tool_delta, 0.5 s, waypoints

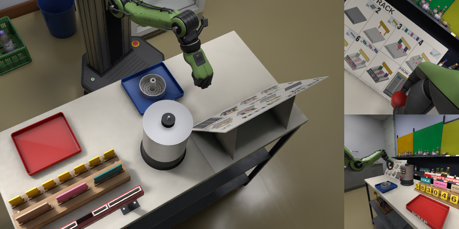R 187 1028 685, 1 100 -1, 56 -2 -83, 14, tips 14 27 124, 15 68 125, 7 45 62, -10 43 56. Base. Camera 2058, 8 88 47, 100 -9 0

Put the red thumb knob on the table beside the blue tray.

R553452593500500478486t502518495i503481494m500500500r500500500
